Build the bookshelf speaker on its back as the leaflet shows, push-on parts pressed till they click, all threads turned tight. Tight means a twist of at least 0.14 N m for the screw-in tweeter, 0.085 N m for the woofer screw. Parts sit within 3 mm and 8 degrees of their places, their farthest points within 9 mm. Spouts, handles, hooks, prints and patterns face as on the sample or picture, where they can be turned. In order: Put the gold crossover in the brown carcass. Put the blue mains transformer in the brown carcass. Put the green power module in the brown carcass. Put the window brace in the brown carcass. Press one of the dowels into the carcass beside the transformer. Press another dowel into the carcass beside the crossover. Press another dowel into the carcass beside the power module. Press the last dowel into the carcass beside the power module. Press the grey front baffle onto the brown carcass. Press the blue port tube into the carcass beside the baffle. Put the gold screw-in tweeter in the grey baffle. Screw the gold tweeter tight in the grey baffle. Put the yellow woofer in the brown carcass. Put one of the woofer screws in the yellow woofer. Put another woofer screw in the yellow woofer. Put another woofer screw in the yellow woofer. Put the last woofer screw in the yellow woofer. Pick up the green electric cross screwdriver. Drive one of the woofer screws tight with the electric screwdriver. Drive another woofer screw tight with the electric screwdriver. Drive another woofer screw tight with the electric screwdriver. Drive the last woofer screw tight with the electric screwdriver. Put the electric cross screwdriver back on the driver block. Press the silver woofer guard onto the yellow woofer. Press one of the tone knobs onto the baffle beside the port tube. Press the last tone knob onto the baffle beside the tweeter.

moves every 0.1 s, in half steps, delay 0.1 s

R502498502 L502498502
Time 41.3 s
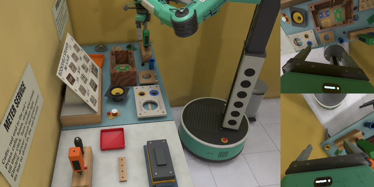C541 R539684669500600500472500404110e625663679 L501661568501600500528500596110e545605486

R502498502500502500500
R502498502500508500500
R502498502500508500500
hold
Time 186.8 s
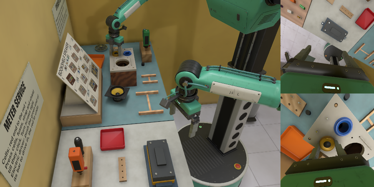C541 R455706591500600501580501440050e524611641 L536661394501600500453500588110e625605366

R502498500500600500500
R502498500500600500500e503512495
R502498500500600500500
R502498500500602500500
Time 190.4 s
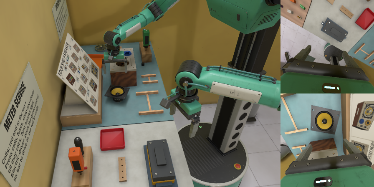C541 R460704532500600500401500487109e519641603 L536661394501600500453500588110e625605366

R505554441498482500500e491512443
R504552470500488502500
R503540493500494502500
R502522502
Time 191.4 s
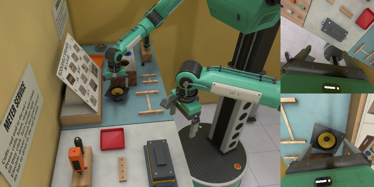C541 R461718517499600500404500473109e518645589 L536661394501600500453500588110e625605366

hold
hold
hold
R502508502
R502516502
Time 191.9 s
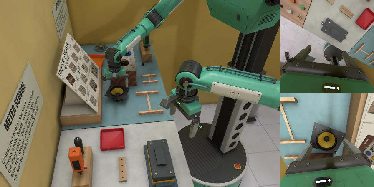C541 R461719518499600500404499473109e518645589 L536661394501600500453500588110e625605366

R504518501
R504518501
R502518502
R502516502500500500460
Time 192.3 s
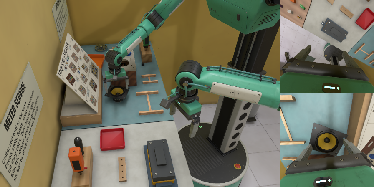C541 R462723518500600500404500473109e519646588 L536661394501600500453500588110e625605366

R502508502500500500460
R500500502500500500460
R500498502500500500490
R500496502498500500490
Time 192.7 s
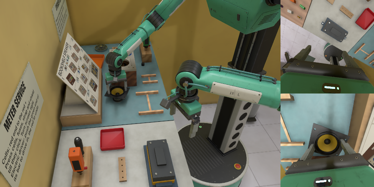C541 R462725517500600500404500473089e520647587 L536661394501600500453500588110e625605366

R500478502498500500490
R500456502
R500422502
R502396502500496500500e477474524
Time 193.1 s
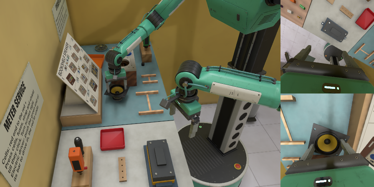C541 R462721518500600500404500473089e519646589 L536661394501600500453500588110e625605366

R501396504500484500500e470468523
R502410508500468500500e472468523
R503420524500446500500e474462539
R506428544500428500500
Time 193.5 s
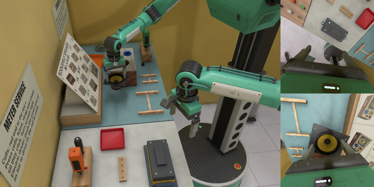C541 R462700518500600500408500461089e515640596 L536661394501600500453500588110e625605366

R510440563500422500500
R511454577500420500500
R513468585500420500500
R513476587500420500500
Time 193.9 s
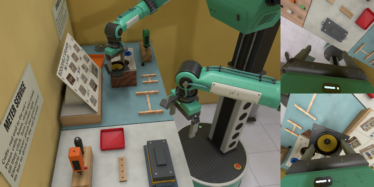C541 R463688531499600500444500417089e512630611 L536661394501600500453500588110e625605366

R513482587500420500500
R511486588500422500500
R511486588502422500500
R513488585502422500500
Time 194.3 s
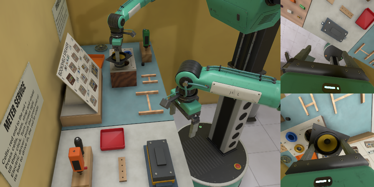C541 R465684550499600499502499400089e515617629 L536661394501600500453500588110e625605366

R512498571500432500500
R510512553500444500500
R507522529500462502500
R503524512500480502500e497502497
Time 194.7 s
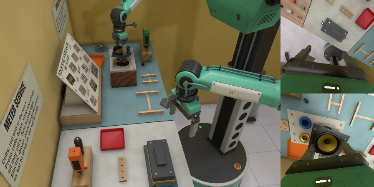C541 R467685566500600500552500414089e519606640 L536661394501600500453500588110e625605366

R503514503502492500500e494504493
hold
hold
R504494499
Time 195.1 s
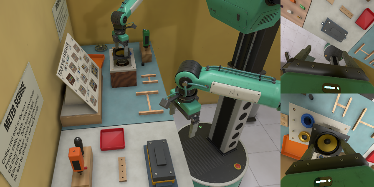C541 R467689567500600500560500420089e519606640 L536661394501600500453500588110e625605366

hold
hold
hold
R502494498
R503494497
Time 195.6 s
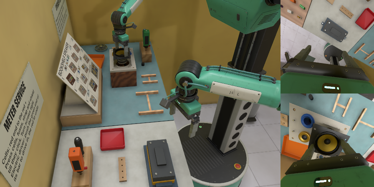C541 R467689567500600500560500420089e519606640 L536661394501600500453500588110e625605366

hold
hold
hold
R502512500498498502500
R502530502
